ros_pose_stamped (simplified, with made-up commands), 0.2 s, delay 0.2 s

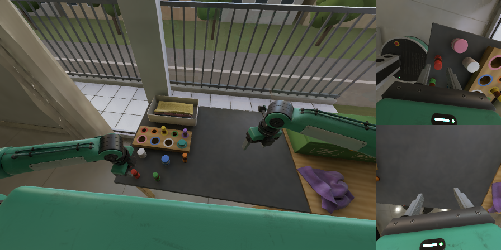R 456 -261 181, 0 0 -100, 23 -97 0, 80. L 332 284 99, 0 0 -100, 100 0 0, 42. Base. Head 5 52. Camera 128 7 722, 61 5 -79, 9 -100 0
right_pose: {position: {x: 0.4558, y: -0.2607, z: 0.1805}, orientation: {x: 0.993, y: 0.118, z: 0.002, w: 0.000}}
right_gripper: {position: 0.0798}
left_pose: {position: {x: 0.3319, y: 0.2835, z: 0.0989}, orientation: {x: -0.706, y: -0.709, z: 0.002, w: 0.000}}
left_gripper: {position: 0.0420}
base: {forward: 0.0000, left: 0.0000, turn_left: 0.000}
head: {pan: 0.088, tilt: 0.908}

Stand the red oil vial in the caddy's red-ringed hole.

right_pose: {position: {x: 0.4559, y: -0.2609, z: 0.1804}, orientation: {x: 0.993, y: 0.118, z: 0.002, w: 0.000}}
left_pose: {position: {x: 0.3306, y: 0.2840, z: 0.0933}, orientation: {x: -0.706, y: -0.709, z: 0.002, w: 0.001}}
base: {forward: -0.0002, left: 0.0000, turn_left: 0.000}
